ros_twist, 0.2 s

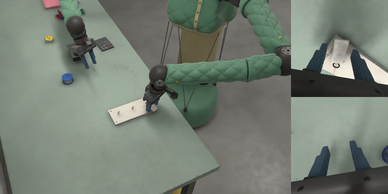R 735 -280 859, 6 34 -94, 99 -15 0, 40. L 793 111 831, -2 -13 -99, 99 -15 0, 47. Camera 1602 509 1876, -59 -32 -74, -50 87 3

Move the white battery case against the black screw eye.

right_twist: {linear: {x: -0.003, y: -0.033, z: 0.176}, angular: {x: 0.00, y: 0.00, z: 0.00}}
right_gripper: {position: 0.040}
left_twist: {linear: {x: -0.003, y: 0.006, z: 0.048}, angular: {x: 0.00, y: 0.00, z: 0.00}}
left_gripper: {position: 0.048}
